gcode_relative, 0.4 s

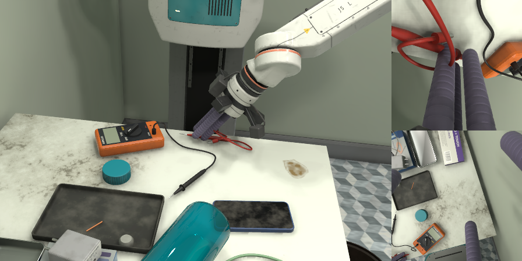R 664 -337 408, 58 -9 -81, 35 -87 35, 116. L 465 36 16, 1 -58 -82, 87 -40 29, 12. Camera 1273 95 579, -82 -7 -57, -12 99 5

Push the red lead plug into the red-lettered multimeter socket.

T2 G91 G1 X0.2 Y0.4 Z7.7 A0.0 B0.0 C0.0 S8.8
